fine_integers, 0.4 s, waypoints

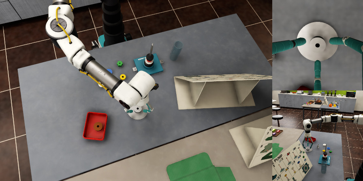R 699 -147 863, 0 0 -100, 92 -39 0, 59, tips 0 -36 200, 31 18 200, -31 18 199. Base. Camera 934 -310 1791, -32 19 -93, 43 90 4
69922,-14651,86255,-26197,-17300,22,5897,0,-3577,19957,3129,1785,19972,-3098,1807,19921,0,0,0

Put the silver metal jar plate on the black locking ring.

69918,-14666,83725,-26195,-17300,31,4588,0,-2677,19957,2329,1385,19972,-2398,1407,19921,-5,-17,1
